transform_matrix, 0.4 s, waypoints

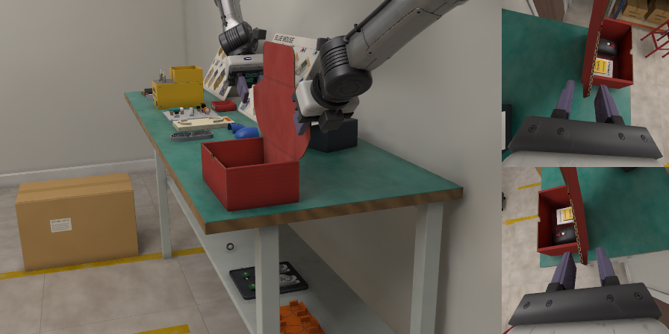R 15 -196 175, 10 76 -64, 99 -13 0, 36. L 56 146 174, -9 -76 -64, -99 12 0, 36. Base. Camera -491 -1083 395, 38 88 -28, 91 -40 -3
right matrix: 0.079 0.992 0.097 0.015 0.635 -0.125 0.762 -0.196 0.768 0.002 -0.640 0.175; gripper: 0.036
left matrix: -0.078 -0.993 -0.094 0.056 -0.637 0.122 -0.761 0.146 0.767 0.001 -0.641 0.174; gripper: 0.036
base: 0.000 0.000 0.000

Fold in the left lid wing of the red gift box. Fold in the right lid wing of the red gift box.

right matrix: 0.081 0.992 0.100 0.016 0.636 -0.128 0.761 -0.181 0.768 0.002 -0.641 0.163
left matrix: -0.078 -0.993 -0.093 0.054 -0.637 0.122 -0.761 0.131 0.767 0.000 -0.642 0.162
